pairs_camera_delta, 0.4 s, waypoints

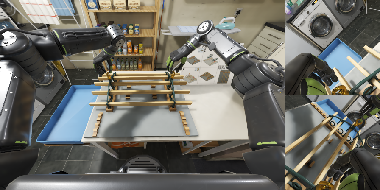R 189 -144 565, 0 64 76, -99 13 -10, 22, tips 15 28 124, 21 65 125, 4 66 126, -13 66 121, -28 68 110. L -211 -143 563, 0 64 77, 98 15 -12, 22, tips 16 -28 125, 21 -65 125, 4 -65 126, -13 -66 122, -27 -68 109. Base. Head 0 50. Camera 547, 0 -64 -77

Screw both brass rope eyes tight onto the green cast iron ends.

R: position x=+1 y=+5 z=+6 rotation rx=+0.4 ry=-1.9 rz=-2.4 grip=-8 thumb thumb_x=+0 thumb_y=+4 thumb_z=+1 index index_x=+0 index_y=-6 index_z=+0 middle middle_x=+0 middle_y=-6 middle_z=+0 ring ring_x=+0 ring_y=-5 ring_z=+0 little little_x=+0 little_y=-6 little_z=+0 | L: position x=+1 y=+5 z=+6 rotation rx=-0.1 ry=-2.4 rz=-2.9 grip=-11 thumb thumb_x=-1 thumb_y=-7 thumb_z=+0 index index_x=+0 index_y=+5 index_z=+0 middle middle_x=+0 middle_y=+6 middle_z=+0 ring ring_x=+0 ring_y=+5 ring_z=+0 little little_x=-1 little_y=+5 little_z=+0 | base forward=+0 left=+0 turn_left=+0.0
